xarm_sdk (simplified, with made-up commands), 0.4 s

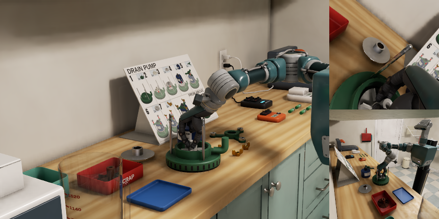R 536 -7 65, 1 0 -100, 100 0 1, 7, tips 21 37 122, 23 54 123, 7 63 125, -10 43 56, -22 41 51. Camera -274 1090 523, 62 -74 -25, -77 -63 -3
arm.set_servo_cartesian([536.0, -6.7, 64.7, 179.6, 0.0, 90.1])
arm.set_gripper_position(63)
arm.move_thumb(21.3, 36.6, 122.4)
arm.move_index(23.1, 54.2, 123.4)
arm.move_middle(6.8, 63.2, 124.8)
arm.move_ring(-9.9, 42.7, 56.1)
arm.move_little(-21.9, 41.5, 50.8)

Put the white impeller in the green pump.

arm.set_servo_cartesian([536.0, -7.9, 65.3, 179.6, 0.0, 90.1])
arm.set_gripper_position(0)
arm.move_thumb(16.5, 46.2, 119.2)
arm.move_index(22.7, 50.8, 122.3)
arm.move_middle(5.6, 54.5, 121.7)
arm.move_ring(-10.2, 42.1, 56.4)
arm.move_little(-21.3, 40.8, 51.2)
